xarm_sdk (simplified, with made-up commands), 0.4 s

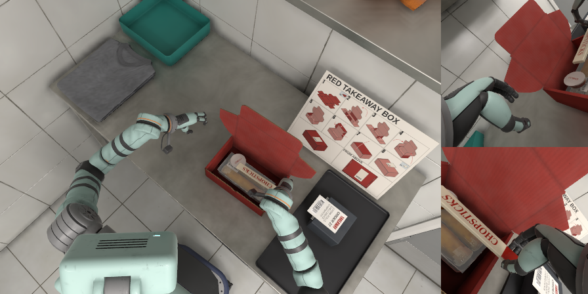R 519 -131 121, 0 -1 -100, 100 -4 0, 21, tips 13 21 105, 17 54 106, 4 55 105. L 531 223 180, 31 -14 -94, -86 38 -34, 43, tips 12 -11 104, 18 -67 105, 4 -67 105. Base. Camera 154 -128 1185, 33 22 -92, 57 -82 1
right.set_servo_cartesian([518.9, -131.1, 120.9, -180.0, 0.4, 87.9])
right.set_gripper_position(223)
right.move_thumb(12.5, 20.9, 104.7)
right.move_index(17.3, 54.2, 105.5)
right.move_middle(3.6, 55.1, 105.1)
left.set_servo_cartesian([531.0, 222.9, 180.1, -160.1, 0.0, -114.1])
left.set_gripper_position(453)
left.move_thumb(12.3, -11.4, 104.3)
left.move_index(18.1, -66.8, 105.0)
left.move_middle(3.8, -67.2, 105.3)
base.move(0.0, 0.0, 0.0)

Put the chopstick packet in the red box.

right.set_servo_cartesian([495.2, -72.6, 117.3, -179.8, 0.2, 88.0])
right.set_gripper_position(69)
right.move_thumb(13.6, 34.1, 101.6)
right.move_index(17.0, 44.6, 102.7)
right.move_middle(3.7, 51.1, 104.0)
left.set_servo_cartesian([530.7, 223.4, 180.1, -160.1, -0.1, -114.1])
left.move_thumb(12.4, -11.2, 104.3)
left.move_index(18.1, -66.4, 105.0)
left.move_middle(3.8, -67.3, 105.3)
base.move(-0.1, 0.0, 0.0)
